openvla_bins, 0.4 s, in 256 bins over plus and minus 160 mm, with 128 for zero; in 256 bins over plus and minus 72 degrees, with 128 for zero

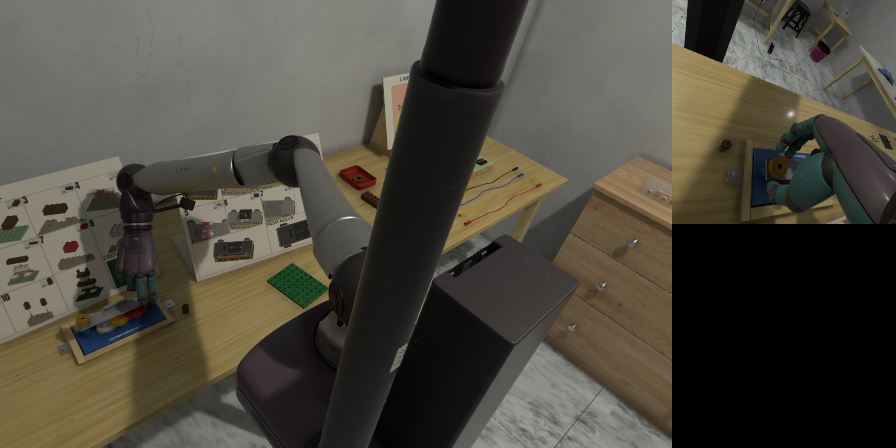R -409 143 1007, -16 78 61, 23 63 -74, 38, tips 15 20 124, 24 73 125, 6 73 125, -10 41 64, -21 38 58. Base. Camera 1621, 14 -78 -61

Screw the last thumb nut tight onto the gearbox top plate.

128 128 129 140 64 79 99 128 128 128 128 128 128 128 128 128 128 128 129 128 128 129 128 128 128
